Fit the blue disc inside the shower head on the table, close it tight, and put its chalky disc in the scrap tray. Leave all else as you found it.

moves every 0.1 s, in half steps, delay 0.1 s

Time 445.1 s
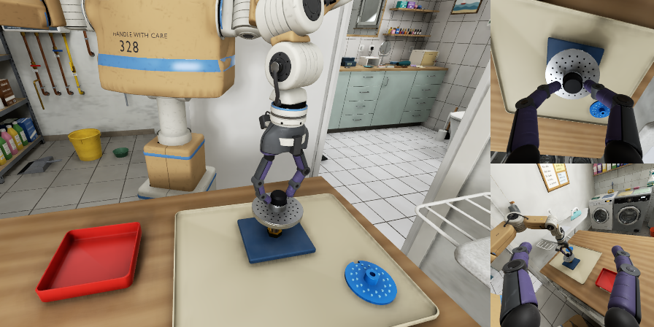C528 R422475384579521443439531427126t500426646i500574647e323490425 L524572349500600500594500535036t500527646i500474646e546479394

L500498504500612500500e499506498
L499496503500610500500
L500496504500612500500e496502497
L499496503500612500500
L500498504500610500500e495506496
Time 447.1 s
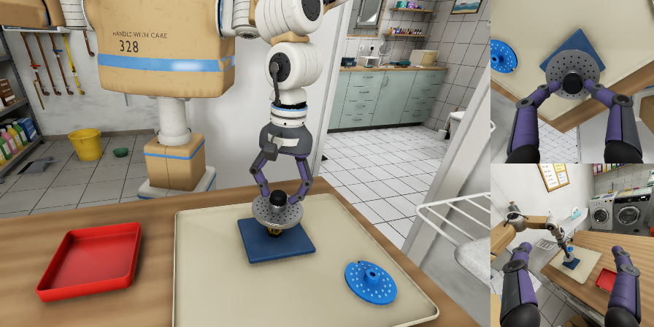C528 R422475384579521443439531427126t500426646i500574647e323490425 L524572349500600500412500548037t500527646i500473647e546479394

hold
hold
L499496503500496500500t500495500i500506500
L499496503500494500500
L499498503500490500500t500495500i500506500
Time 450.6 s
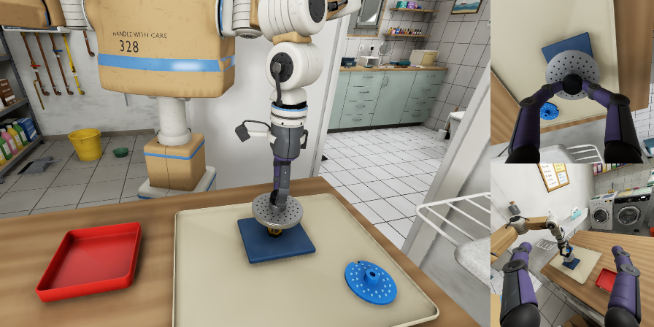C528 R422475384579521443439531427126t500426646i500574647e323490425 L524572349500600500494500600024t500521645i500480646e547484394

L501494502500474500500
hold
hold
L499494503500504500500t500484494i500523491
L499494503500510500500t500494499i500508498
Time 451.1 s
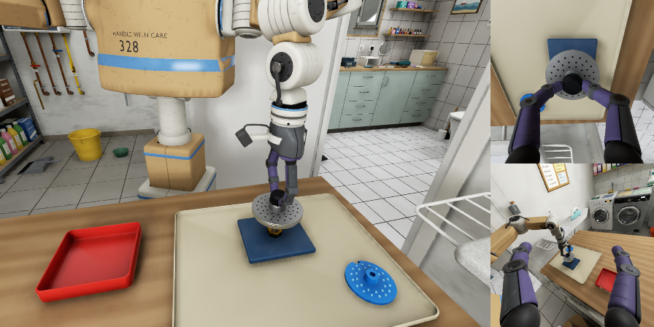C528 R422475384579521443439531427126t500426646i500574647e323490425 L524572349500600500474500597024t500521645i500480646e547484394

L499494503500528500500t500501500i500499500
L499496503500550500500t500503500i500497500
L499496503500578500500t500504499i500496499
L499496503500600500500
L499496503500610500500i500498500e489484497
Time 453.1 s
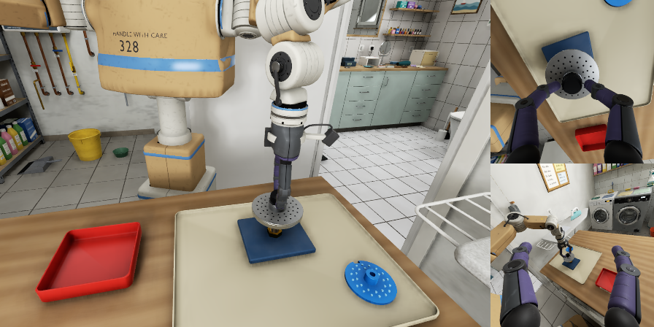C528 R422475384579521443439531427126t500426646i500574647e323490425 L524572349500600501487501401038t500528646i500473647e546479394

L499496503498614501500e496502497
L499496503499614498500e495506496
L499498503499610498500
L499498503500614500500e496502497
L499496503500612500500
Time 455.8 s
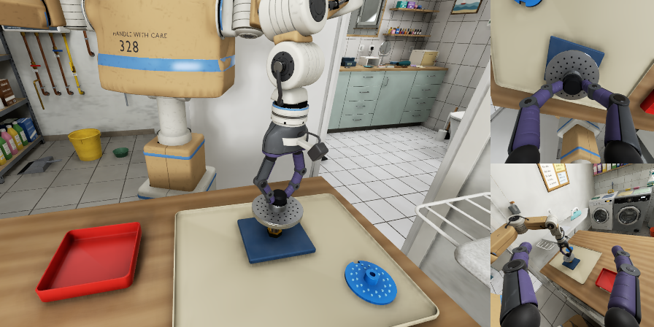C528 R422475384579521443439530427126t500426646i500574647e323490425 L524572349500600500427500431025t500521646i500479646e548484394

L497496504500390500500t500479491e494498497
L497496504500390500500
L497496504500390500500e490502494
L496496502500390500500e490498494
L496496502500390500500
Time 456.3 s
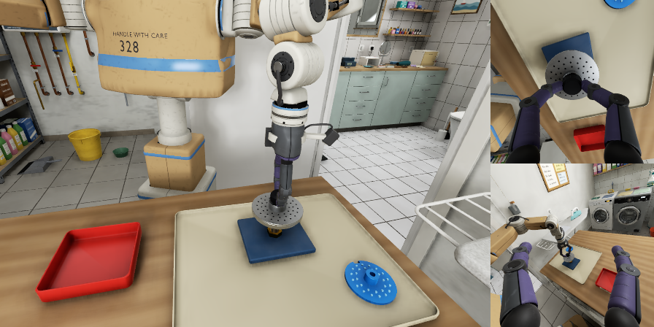C528 R422475384579521443439531427126t500426646i500574647e323490425 L524572349500600500508500400025t500521646i500479646e548484394

L496496502500390500500e490500494
L496496502500388500500
L496496502500390500500e496502497
L496496500500392500500e494496497
L497496499500390500500
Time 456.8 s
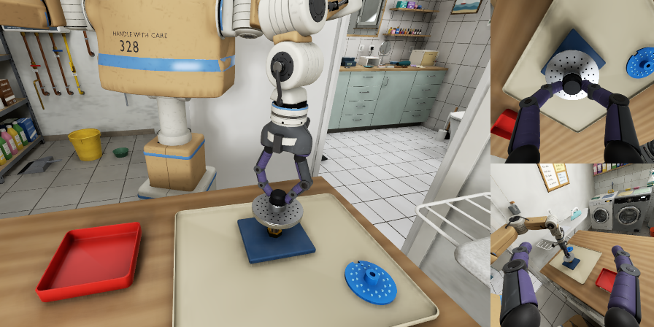C528 R422475384579521443439531427126t500426646i500574647e323490425 L524572350500600500593500463025t500521645i500479646e547483394

L497496499500388500500e494496497
L497496499499390498500
L497496499499392498500e496500497
L499496498498390501500
L500496500498390501500e496502497
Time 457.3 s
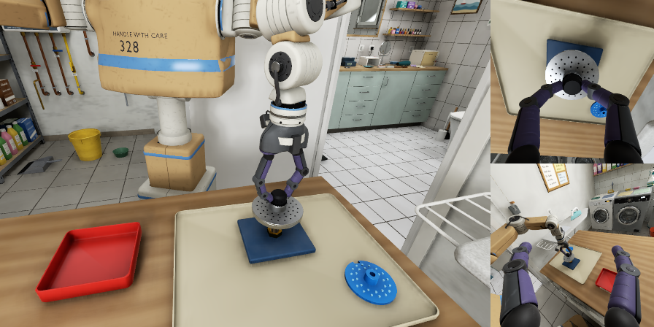C528 R422475384579521443439531427126t500426646i500574647e323490425 L524572350500600500586500550025t500521646i500480646e547484394

L500496500500388500500e494496497
L500496500500390500500
L500496500500392500500e494498497
L500496500500396500500
L501496502499436498500
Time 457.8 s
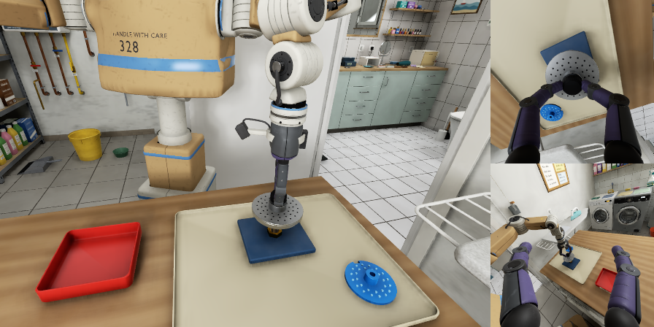C528 R422475384579521443439531427126t500426646i500574647e323490425 L524572349500600500503500600025t500521646i500480646e547484394

hold
L501498502500496500500
hold
hold
L501496502499504498500t500484494i500523491
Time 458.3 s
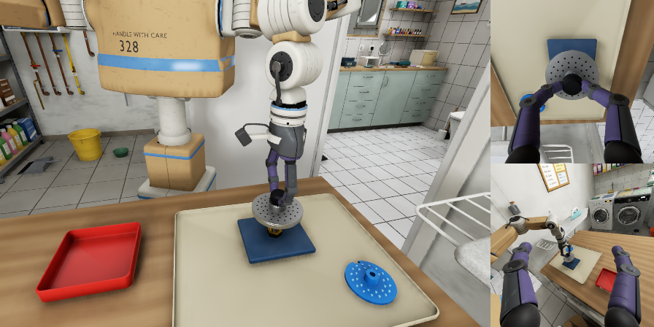C528 R422475384579521443439531427126t500426646i500574647e323490425 L524572349500600500474500597025t500521646i500480646e547484394

L501496502499510498500t500494498i500508498
L501498502500528500500t500501500i500499500
L501498502500548500500t500503500i500497500
L501498502500574500500t500504500i500495500e495488498
L499498503500596500500
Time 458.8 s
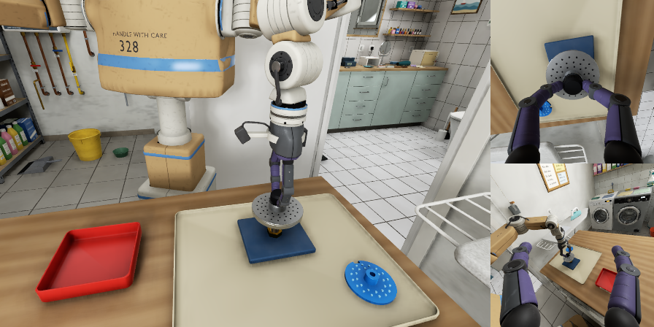C528 R422475384579521443439531427126t500426646i500574647e323490425 L524572349500600500494500600029t500524646i500478646e547484394

L499496503500606500500
L500496504500606500500
L498496505500604500500t500501500i500499500
L497496504500606500500i500499500
L499496503500608500500
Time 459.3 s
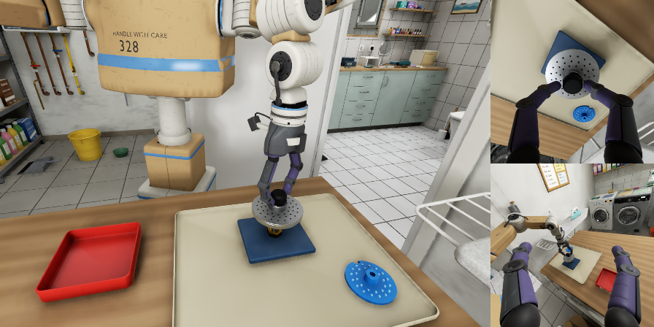C528 R422475384579521443439531427126t500426646i500574647e323490425 L524572349500600500576500565036t500527646i500474646e546480394

L499496503500608500500e496502497
L500496504500604500500
L500498504500606500500
L497496504500608500500e494498497
L497496504500608500500e499506498
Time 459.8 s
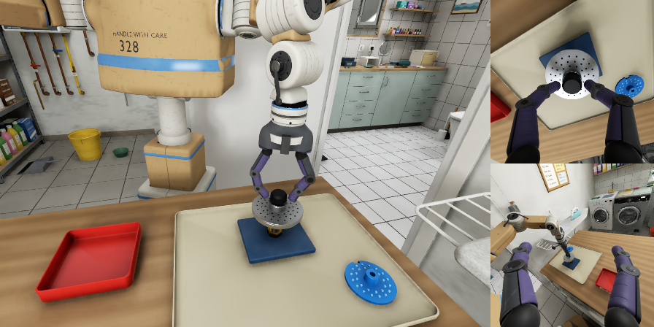C528 R422475384579521443439531427126t500426646i500574647e323490425 L524572349500600500596500473037t500527646i500473646e546479394

L499496503500606500500
L501498502500608500500e496502497
L499496503500606500500
L500496504500604500500e496502497
L499496503498606501500
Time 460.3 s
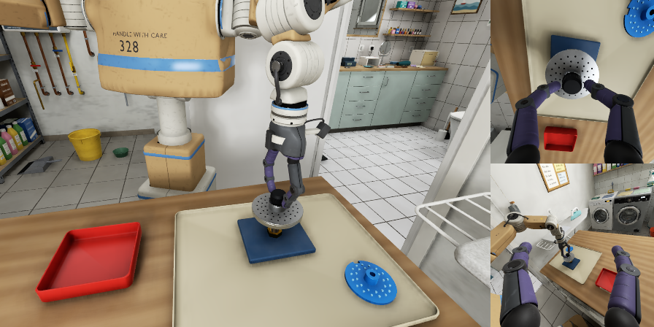C528 R422475384579521443439531427126t500426646i500574647e323490425 L524572349500600500530501405037t500527646i500473646e546479394

L499498503498608501500e496502497
L499496503499608498500e495506496
L499496503499606498500
L501498502500606500500e496502497
L499496503500606500500
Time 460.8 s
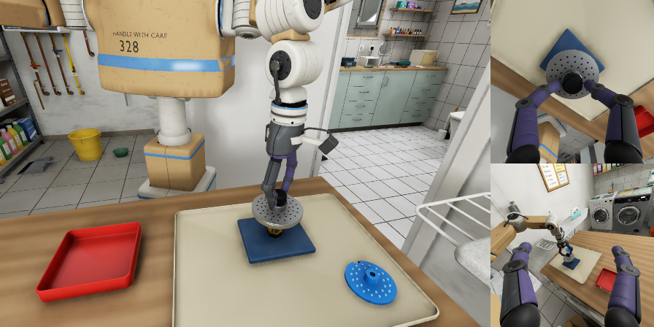C528 R422475384579521443439531427126t500426646i500574647e323490425 L524572349500600500430500428037t500527646i500473646e546479394

L500496504500606500500e496502497
L499496503500606500500
L499498503500608500500
L498496501500602500500e493502495
L499496503500564500500
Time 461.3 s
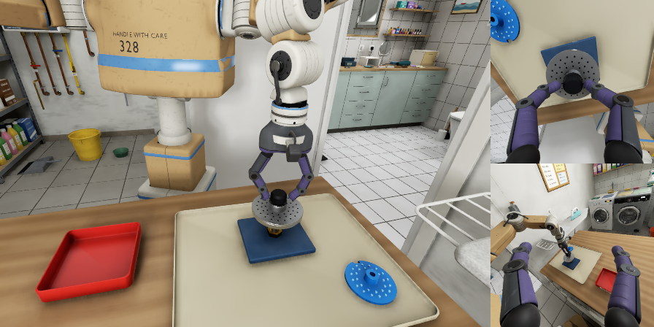C528 R422475384579521443439531427126t500426646i500574647e323490425 L524572349500600500401500516037t500527646i500473646e546479394

L501496502500524500500
L499496503500504500500
hold
Lt500495500i500505500
hold
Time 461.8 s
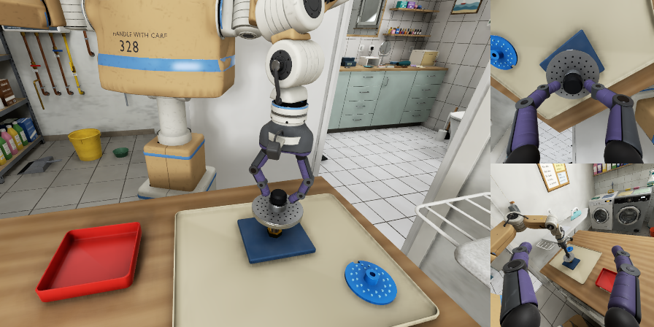C528 R422475384579521443439531427126t500426646i500574647e323490425 L524572349500600500406500535036t500527646i500474646e546479394

L500498504
Lt500501500i500505500
Lt500501500i500505500
Lt500499500i500501500
Lt500490497i500512496
Lt500482494i500523490
L499496503500496500500t500477491i500531485
L499496503500472500500
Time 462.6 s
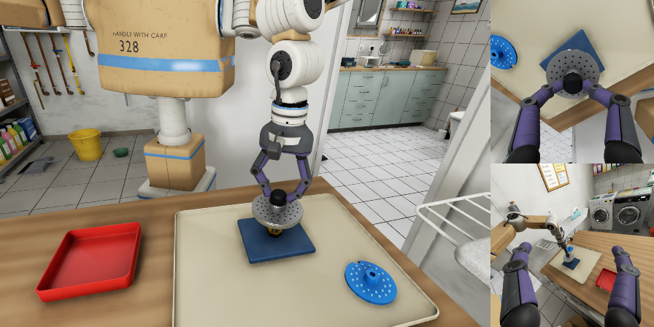C528 R422475384579521443439531427126t500426646i500574647e323490425 L524572349500600500406500535025t500522646i500480646e546479394

L499496503498444501500t500478491
L499494503498418501500
L499494503500404500500
L499496503500396500500
L497496504500392500500
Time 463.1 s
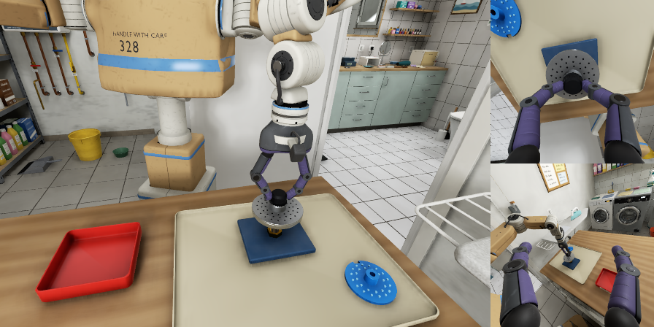C528 R422475384579521443439530427126t500426646i500574647e323490425 L524572349500600500402500481025t500522646i500481646e547482394

L497496504500394500500
L497496504500394500500e494496497
L497494504500392500500
L497496504500392500500e494498497
L497496504500392500500
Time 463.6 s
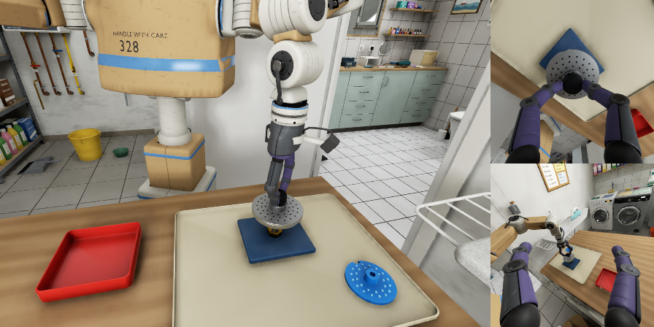C528 R422475384579521443439531427126t500426646i500574647e323490425 L524572350500600500461500408024t500522646i500480646e548483394

L497496504500394500500e494496497
L497496504500392500500
L497496504500392500500e493502495
L496494502500392500500e490498494
L496494502500394500500
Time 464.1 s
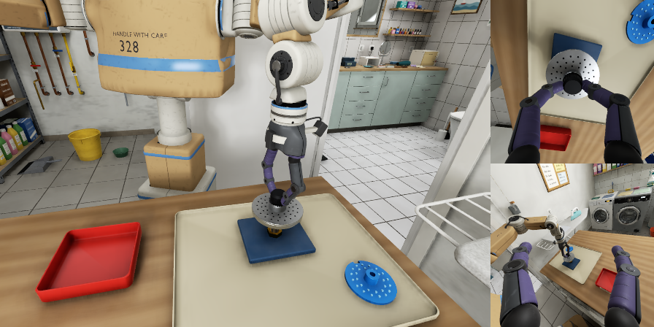C528 R422475384579521443439531427126t500426646i500574647e323490425 L524572350500600500563500422024t500522646i500481646e548483394

L496494502500392500500e490500494
L496492502500392500500
L496492502500392500500e490500494
L499494503500402500500e494496497
L499496503500436500500
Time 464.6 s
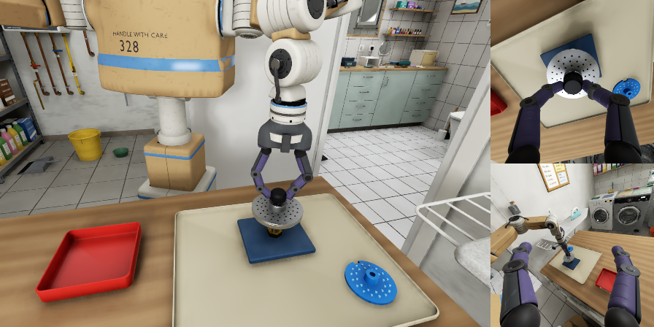C528 R422475384579521443439530427126t500426646i500574647e323490425 L523571349500600500600500500024t500522646i500481646e547483394

hold
L499496503500496500500
hold
hold
L497488504
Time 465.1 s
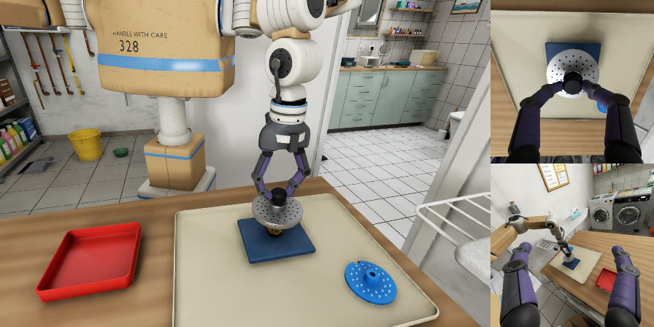C528 R422475384579521443439531427126t500426646i500574647e323490425 L524571349500600500596500528024t500521646i500480646e547483394

L495478503500502500500
L481472503500516500500
L462472505500534500500e475474491
L436482507500552500500e457470482
L415496507500562500500e444480475
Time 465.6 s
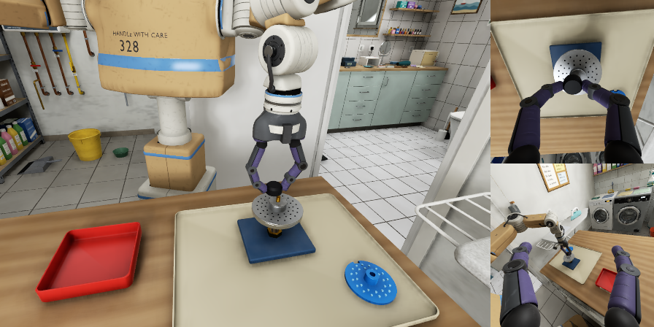C528 R422475384579521443439530427126t500426646i500574647e323490425 L520567349500600500599500516024t500521646i500480646e545479393

L406512507500566500500e437500470
L406524507500570500500e434514469
L413538507500568500500
L422550507499568503500
L438566506499568503500
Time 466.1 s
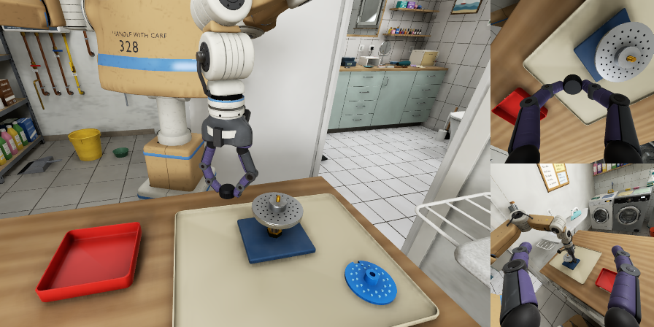C528 R422475384579521443439531427126t500426646i500574647e323490425 L496571350501600500590500456024t500521646i500480646e530479387

L454576504498566501500
L470578503498562501500
L483568502498552501500e472552490
L495552503498536501500e486548496
L502536504500520500500
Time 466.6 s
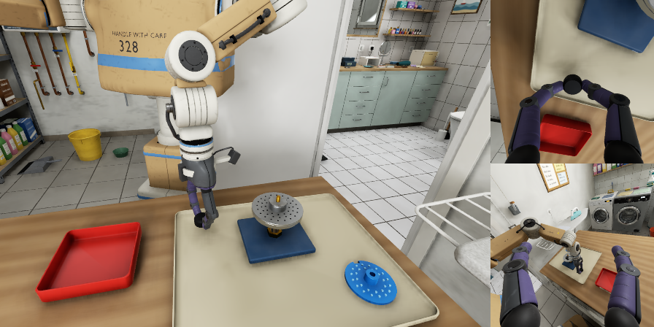C528 R422475384579521443439531427126t500426646i500574647e323490425 L485591351500600500552500414024t500521646i500480646e518490383

L502522504
L502514504
L501506502498500501500
hold
hold
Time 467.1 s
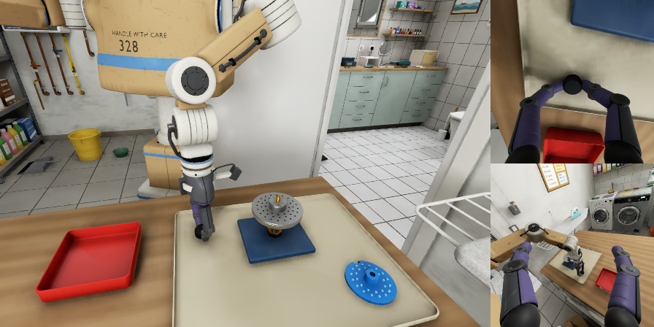C528 R422475384579521443439531427126t500426646i500574647e323490425 L485597351500600500544500410024t500521645i500480646e517496382

Lt500489496i500516494
L502496504t500499500i500501500
L502494504t500502500i500498500
L501492502t500504500i500496500
L499486503t500510500i500489500
L499476503499502498500t500519500i500480500
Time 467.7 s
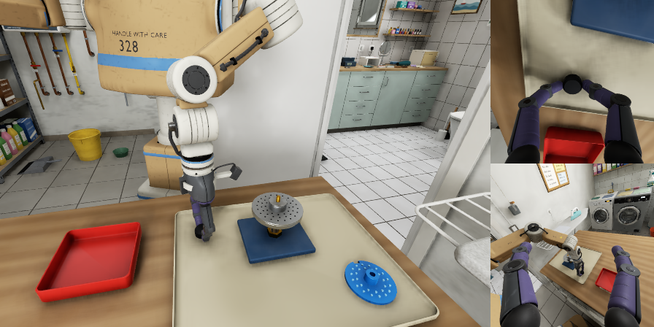C528 R422475384579521443439531427126t500426646i500574647e323490425 L485597351500600500544500410031t500525646i500477646e517495382

L501462502495516498500t500514500i500485500
L504452503493532499500t500507500i500491500
L509440504489548497500
L516432505487562493500
L524430503486566491500
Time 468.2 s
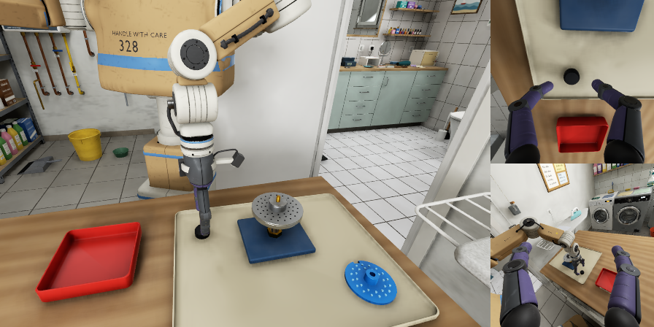C528 R422475384579521443439531427126t500426646i500574647e323490425 L486585351501600493518493402062t500539646i500461647e523484384

L533434503485568490500e539454518
L543442504486568487500e548462522
L552448504485568485500e556476525
L560458502486568482500e561488526
L566466501487568480500e568502530
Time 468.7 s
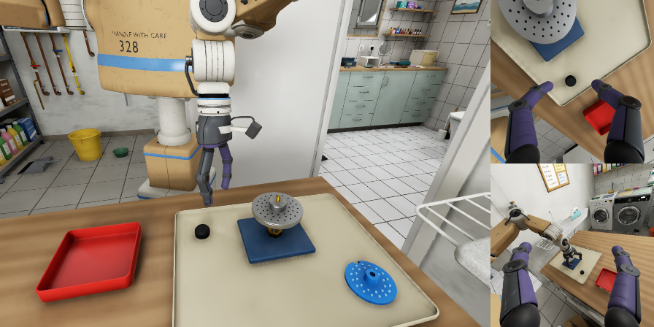C528 R422475384579521443439531427126t500426646i500574647e323490425 L497570351503597478455482413062t500539646i500461647e537475390

L567476503487566480500e563502532
L569482502486566478500e563502537
L572486503487566475500e565512540
L569492502488562473500e562524540
L558500503489552474500
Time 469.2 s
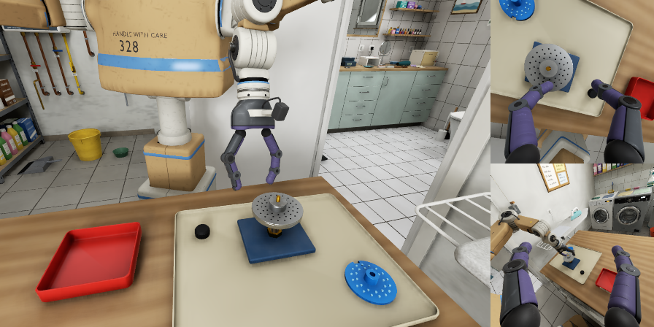C528 R422475384579521443439531427126t500426646i500574647e323490425 L515565350504593464411487456062t500539646i500461647e555477401

L547508502491544478500
L526512502494532485500e522526516
L508510502497518490500e513524507
L501506502497508495500e501516497
L499500503
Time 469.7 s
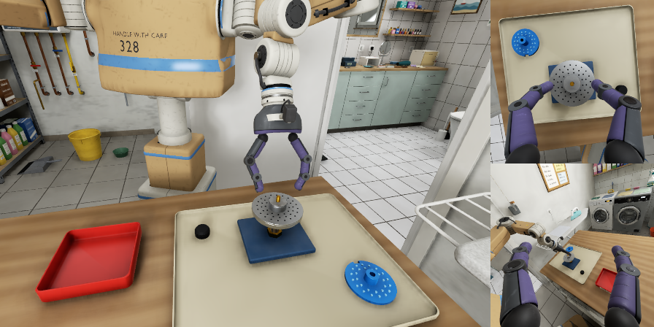C528 R422475384579521443439531427126t500426646i500574647e323490425 L524567350506590457401499485062t500539646i500461647e561482406

L499496503500500500500
hold
hold
L499508503t500495500i500505500
L499518503
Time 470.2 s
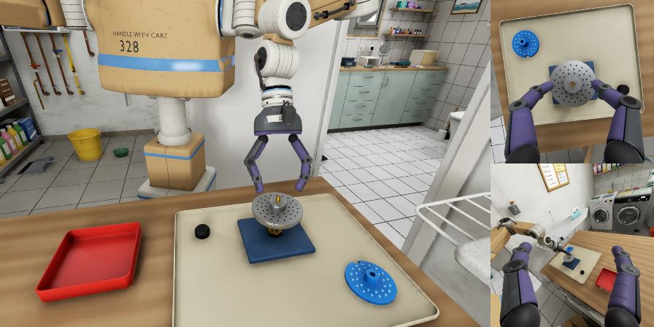C528 R422475384579521443439531427126t500426646i500574647e323490425 L524567350506590457401500486062t500539646i500461647e562483406

L499528503t500495500i500505500
L499532503t500495500i500505500
L498528501t500495500i500505500
L497518504t500495500i500505500
L497506504t500495500i500505500
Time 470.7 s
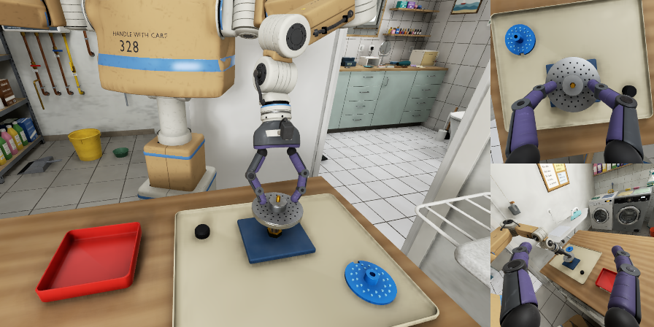C528 R422475384579521443439531427126t500426646i500574647e323490425 L524575350506590457401500486048t500532646i500468647e561486404

L499500503t500495500i500505500
Lt500495500i500505500
L499496503t500495500i500505500
Lt500495500i500505500
Lt500501500i500505500
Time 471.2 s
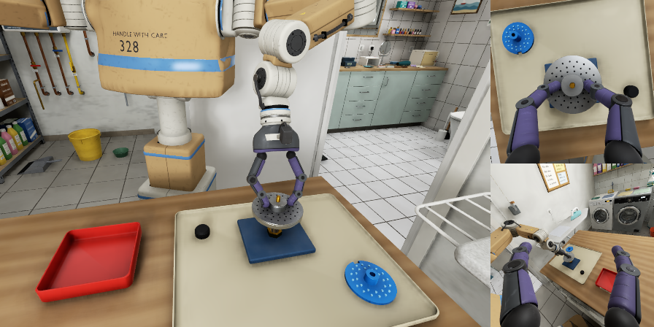C528 R422475384579521443439530427126t500426646i500574647e323490425 L524576350506590457401500486034t500525646i500474647e561487404

Lt500496499i500506499
Lt500490497i500514496
Lt500483494i500521492
Li500522491
L499494503t500483494i500523491
L499486503
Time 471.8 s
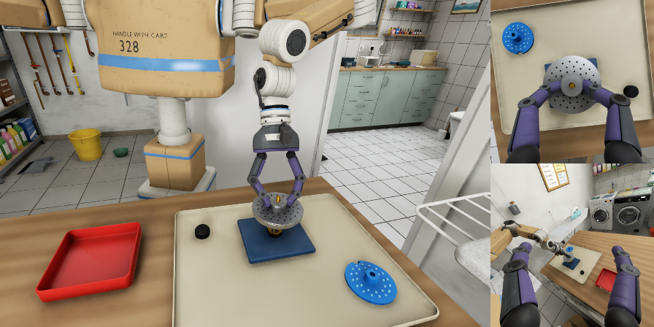C528 R422475384579521443439531427126t500426646i500574647e323490425 L524576350506590457401500486029t500523646i500477647e561487404

L499474503i500523491
L499456503
L499444498
L504442478
L509456452e485476490
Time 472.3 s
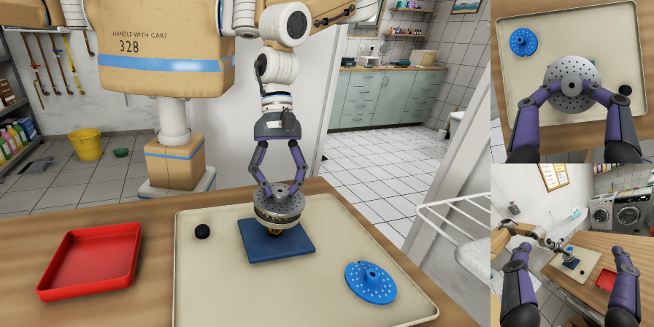C528 R422475384579521443439531427126t500426646i500574647e323490425 L524569350506590456401500486029t500522646i500477646e562484406

L516474424e474486477
L521492403e461494464
L521518403
L518542414
L513568439497498499500
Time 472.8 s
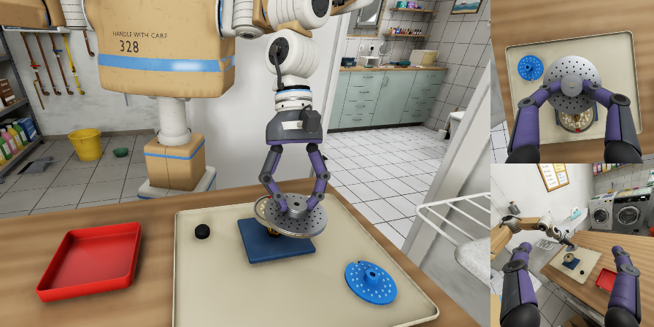C528 R422475384579521443439531427126t500426646i500574647e323490425 L528565329506590457401500486029t500522646i500477646e554481399

L510588459
L507592478
L502586492
L500564500
L499546503
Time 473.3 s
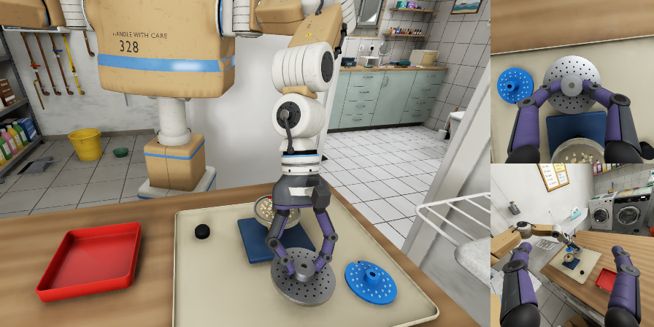C528 R422475384579521443439530427126t500426646i500574647e323490425 L531586318507590457401500485029t500522646i500477646e545494392

L499528503
L497516504
L497506504
hold
hold
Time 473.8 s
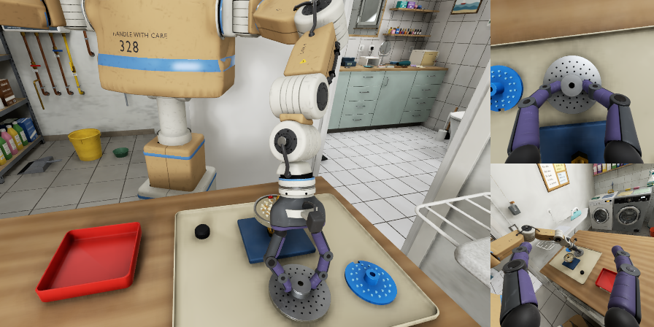C528 R422475384579521443439531427126t500426646i500574647e323490425 L531595318507590457401500485029t500522646i500477646e543500391

hold
Lt500492498i500512497
L500494504t500499500i500501500
Lt500502500i500498500
L499492503t500504500i500496500
L499484503t500509499i500492499
L499472503i500492500
